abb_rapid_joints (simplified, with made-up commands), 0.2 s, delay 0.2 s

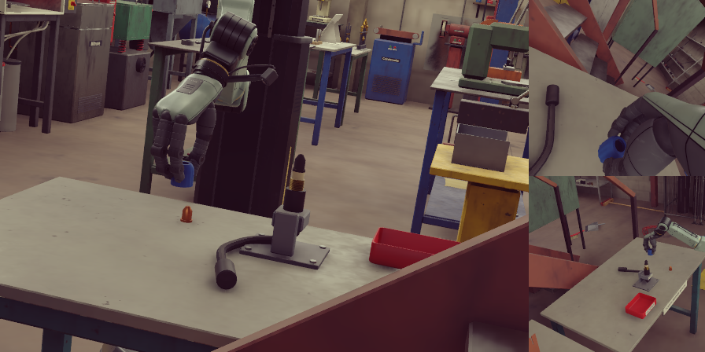R joints -24 47 72 -21 -89 32, 786 256 131, 0 0 -100, 97 -23 0, 27, tips 19 32 148, 32 79 150, 8 78 150, -14 52 68. Torso joints 559. Camera 2093 900 458, -91 -35 -21, -38 92 13
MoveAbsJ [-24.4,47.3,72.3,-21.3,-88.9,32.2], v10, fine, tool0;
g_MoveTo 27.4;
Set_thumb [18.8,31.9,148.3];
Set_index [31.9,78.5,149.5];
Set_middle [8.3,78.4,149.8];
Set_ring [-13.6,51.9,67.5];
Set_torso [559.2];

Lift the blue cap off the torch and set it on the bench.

MoveAbsJ [-24.0,49.0,59.6,-29.4,-85.9,50.8], v300, fine, tool0;
g_MoveTo 12.4;
Set_thumb [23.0,61.2,139.1];
Set_index [29.0,63.8,144.8];
Set_middle [7.4,64.7,144.8];
Set_ring [-13.6,52.0,67.6];
